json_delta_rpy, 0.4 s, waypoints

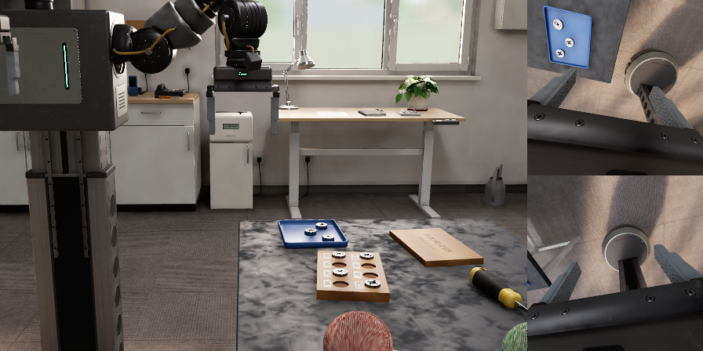R 456 21 1165, 0 0 -100, 0 -100 0, 110. L 320 470 1077, 0 0 -100, 0 -100 0, 110. Camera 1479 471 1243, -97 3 -22, 3 100 0

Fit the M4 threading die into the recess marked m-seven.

{"left": {"position": {"x": 8.9, "y": 11.3, "z": -2.2}, "grip": 0.64}}
